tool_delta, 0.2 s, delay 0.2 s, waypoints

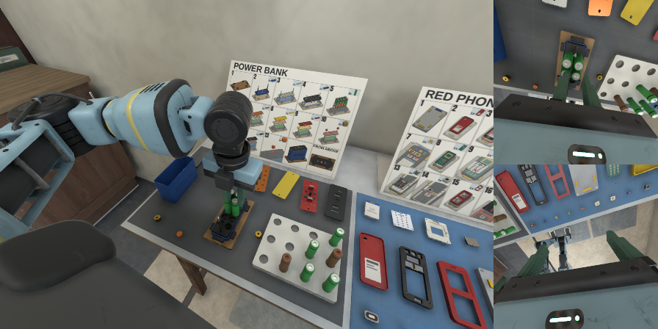R 390 237 -17, 0 100 0, 88 0 -47, 110. L -29 376 288, -1 100 0, 91 1 -41, 25. Base. Head 28 43. Camera 466, 0 68 73, 100 0 0

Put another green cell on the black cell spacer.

R500499500 L498513474501500501505 B500500499
